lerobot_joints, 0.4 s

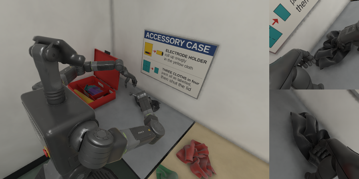R joints 65 11 -70 70 35 -65 44, 611 6 820, 0 0 -100, 97 25 0, 55, tips 15 12 125, 21 81 125, 4 82 125, -13 83 121, -27 85 109. L joints 91 38 -84 81 76 -62 21, 613 171 962, -5 2 -100, -91 41 6, 60, tips 15 -9 124, 21 -84 125, 4 -84 125, -12 -84 122, -28 -87 109. Torso joints 276. Base. Camera -92 -469 1559, 64 54 -55, 67 -74 5
{"right_j1.pos": 65.5, "right_j2.pos": 11.2, "right_j3.pos": -69.8, "right_j4.pos": 70.3, "right_j5.pos": 35.1, "right_j6.pos": -64.6, "right_j7.pos": 44.0, "right_grip.pos": 57, "right_thumb_x.pos": 14.9, "right_thumb_y.pos": 11.8, "right_thumb_z.pos": 124.6, "right_index_x.pos": 21.0, "right_index_y.pos": 81.4, "right_index_z.pos": 125.5, "right_middle_x.pos": 3.9, "right_middle_y.pos": 81.6, "right_middle_z.pos": 125.1, "right_ring_x.pos": -12.9, "right_ring_y.pos": 82.8, "right_ring_z.pos": 121.3, "right_little_x.pos": -27.4, "right_little_y.pos": 84.8, "right_little_z.pos": 109.3, "left_j1.pos": 90.7, "left_j2.pos": 38.3, "left_j3.pos": -84.4, "left_j4.pos": 80.9, "left_j5.pos": 76.1, "left_j6.pos": -61.8, "left_j7.pos": 20.7, "left_grip.pos": 62, "left_thumb_x.pos": 15.2, "left_thumb_y.pos": -9.4, "left_thumb_z.pos": 124.2, "left_index_x.pos": 21.2, "left_index_y.pos": -83.9, "left_index_z.pos": 125.0, "left_middle_x.pos": 4.3, "left_middle_y.pos": -84.1, "left_middle_z.pos": 125.1, "left_ring_x.pos": -12.4, "left_ring_y.pos": -84.4, "left_ring_z.pos": 121.7, "left_little_x.pos": -28.0, "left_little_y.pos": -86.6, "left_little_z.pos": 109.4, "t1.pos": 275.9, "forward.pos": 0.0, "left.pos": 0.0, "turn_left.pos": 0.0}

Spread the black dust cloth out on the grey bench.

{"right_j1.pos": 65.2, "right_j2.pos": 11.2, "right_j3.pos": -69.9, "right_j4.pos": 70.2, "right_j5.pos": 34.7, "right_j6.pos": -64.3, "right_j7.pos": 44.2, "right_grip.pos": 57, "right_thumb_x.pos": 15.1, "right_thumb_y.pos": 11.5, "right_thumb_z.pos": 124.6, "right_index_x.pos": 21.0, "right_index_y.pos": 81.6, "right_index_z.pos": 125.5, "right_middle_x.pos": 3.9, "right_middle_y.pos": 81.6, "right_middle_z.pos": 125.1, "right_ring_x.pos": -12.9, "right_ring_y.pos": 79.8, "right_ring_z.pos": 121.3, "right_little_x.pos": -27.4, "right_little_y.pos": 81.8, "right_little_z.pos": 109.3, "left_j1.pos": 90.7, "left_j2.pos": 38.3, "left_j3.pos": -84.4, "left_j4.pos": 80.8, "left_j5.pos": 76.1, "left_j6.pos": -61.8, "left_j7.pos": 20.7, "left_grip.pos": 62, "left_thumb_x.pos": 15.3, "left_thumb_y.pos": -9.4, "left_thumb_z.pos": 124.2, "left_index_x.pos": 21.2, "left_index_y.pos": -83.6, "left_index_z.pos": 125.0, "left_middle_x.pos": 4.3, "left_middle_y.pos": -83.9, "left_middle_z.pos": 125.1, "left_ring_x.pos": -12.5, "left_ring_y.pos": -84.1, "left_ring_z.pos": 121.7, "left_little_x.pos": -27.9, "left_little_y.pos": -86.2, "left_little_z.pos": 109.5, "t1.pos": 275.9, "forward.pos": 0.0, "left.pos": 0.0, "turn_left.pos": 0.0}
